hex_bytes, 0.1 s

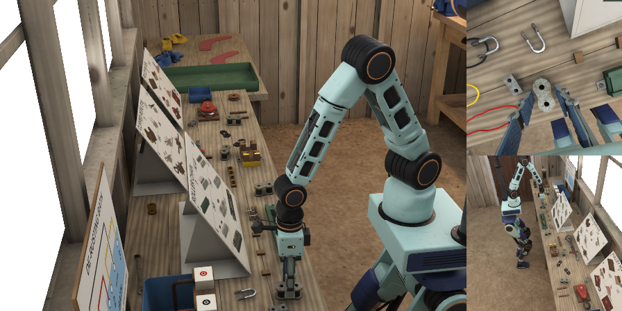R 112 965 1124, 0 100 -1, -2 1 100, 48. Base. Camera 1007, -2 46 89, 100 3 0

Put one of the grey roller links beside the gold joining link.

800800800800800800DB9800800800
